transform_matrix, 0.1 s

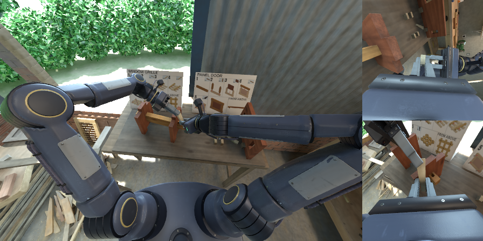R 416 -22 248, 57 52 -64, 60 -79 -11, 16. L 452 12 276, -24 -77 -59, -45 -45 78, 11. Base. Camera 49 -2 718, 62 -1 -78, -2 -100 0
right matrix: 0.561 0.599 0.571 0.416 0.320 -0.793 0.518 -0.022 0.764 -0.108 -0.636 0.248; gripper: 0.016
left matrix: 0.860 -0.447 -0.244 0.452 -0.451 -0.446 -0.773 0.012 0.237 0.775 -0.586 0.276; gripper: 0.011
base: 0.000 0.000 0.000

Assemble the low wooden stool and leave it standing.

right matrix: 0.561 0.600 0.571 0.415 0.320 -0.793 0.518 -0.021 0.764 -0.108 -0.637 0.249; gripper: 0.034
left matrix: 0.860 -0.448 -0.243 0.452 -0.450 -0.446 -0.774 0.012 0.238 0.775 -0.585 0.276; gripper: 0.000
